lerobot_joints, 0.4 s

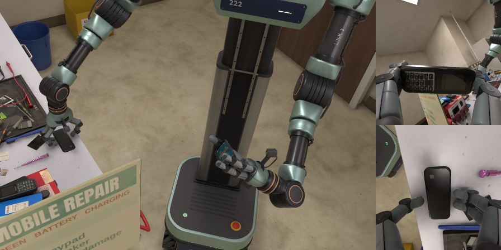R joints -11 42 57 52 -56 19, 272 -583 6, 0 0 -100, 71 -71 0, 51, tips 0 -34 132, 12 34 134, -12 34 134. L joints 21 -8 47 113 -97 -53, 490 -41 359, 0 -86 51, -87 -26 -43, 116, tips 0 66 147, 12 -67 148, -12 -67 148. Torso joints 885. Camera 1167 -58 1112, -70 -7 -71, -19 98 9
{"right_j1.pos": -10.8, "right_j2.pos": 41.6, "right_j3.pos": 56.7, "right_j4.pos": 51.9, "right_j5.pos": -55.8, "right_j6.pos": 18.8, "right_grip.pos": 41, "right_thumb_x.pos": 0.0, "right_thumb_y.pos": -34.4, "right_thumb_z.pos": 132.1, "right_index_x.pos": 11.5, "right_index_y.pos": 34.1, "right_index_z.pos": 134.0, "right_middle_x.pos": -11.5, "right_middle_y.pos": 34.1, "right_middle_z.pos": 134.0, "left_j1.pos": 20.5, "left_j2.pos": -7.9, "left_j3.pos": 46.6, "left_j4.pos": 112.9, "left_j5.pos": -96.6, "left_j6.pos": -52.5, "left_grip.pos": 92, "left_thumb_x.pos": 0.0, "left_thumb_y.pos": 65.8, "left_thumb_z.pos": 146.9, "left_index_x.pos": 11.5, "left_index_y.pos": -67.1, "left_index_z.pos": 147.6, "left_middle_x.pos": -11.5, "left_middle_y.pos": -67.1, "left_middle_z.pos": 147.5, "t1.pos": 885.2}

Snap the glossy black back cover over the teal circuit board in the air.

{"right_j1.pos": -10.7, "right_j2.pos": 41.6, "right_j3.pos": 56.7, "right_j4.pos": 52.0, "right_j5.pos": -55.9, "right_j6.pos": 18.7, "right_grip.pos": 35, "right_thumb_x.pos": 0.0, "right_thumb_y.pos": -29.4, "right_thumb_z.pos": 130.1, "right_index_x.pos": 11.5, "right_index_y.pos": 31.1, "right_index_z.pos": 134.0, "right_middle_x.pos": -11.5, "right_middle_y.pos": 31.0, "right_middle_z.pos": 134.8, "left_j1.pos": 20.5, "left_j2.pos": -7.9, "left_j3.pos": 46.7, "left_j4.pos": 112.9, "left_j5.pos": -96.5, "left_j6.pos": -52.4, "left_grip.pos": 80, "left_thumb_x.pos": 0.0, "left_thumb_y.pos": 54.0, "left_thumb_z.pos": 149.8, "left_index_x.pos": 11.5, "left_index_y.pos": -58.6, "left_index_z.pos": 150.3, "left_middle_x.pos": -11.5, "left_middle_y.pos": -59.2, "left_middle_z.pos": 149.8, "t1.pos": 885.3}
